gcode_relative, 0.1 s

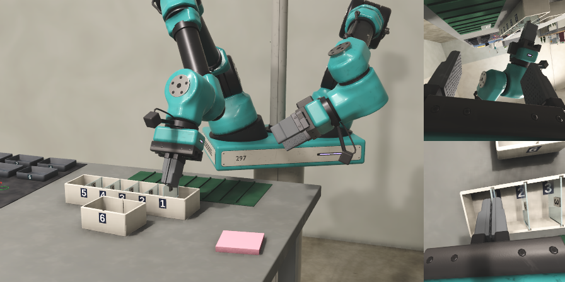R 766 -440 66, 42 -27 -87, -53 -85 1, 1. L 721 -194 132, -20 -84 -51, 82 -43 39, 84. Camera 1993 -559 445, -96 16 -24, 17 99 0

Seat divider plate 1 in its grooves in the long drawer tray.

T1 G91 G1 X0.0 Y0.0 Z-2.7 A0.0 B0.0 C0.0 S0.0
